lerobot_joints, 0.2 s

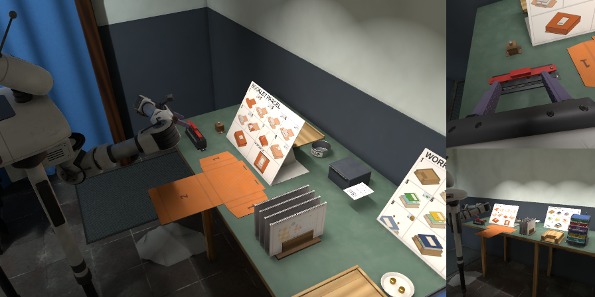R joints 38 106 -90 122 -127 89 100, 781 127 921, 76 -17 -63, -21 -98 0, 74. Torso joints 526. Base. Camera 67 -1218 1808, 46 68 -57, 80 -60 -6
{"j1.pos": 38.1, "j2.pos": 106.4, "j3.pos": -90.1, "j4.pos": 122.1, "j5.pos": -126.9, "j6.pos": 88.6, "j7.pos": 99.8, "grip.pos": 67, "t1.pos": 525.5, "forward.pos": 0.0, "left.pos": 0.0, "turn_left.pos": 0.0}

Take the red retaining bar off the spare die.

{"j1.pos": 37.8, "j2.pos": 105.1, "j3.pos": -92.1, "j4.pos": 119.8, "j5.pos": -128.9, "j6.pos": 86.5, "j7.pos": 98.7, "grip.pos": 63, "t1.pos": 525.5, "forward.pos": 0.0, "left.pos": 0.0, "turn_left.pos": 0.0}
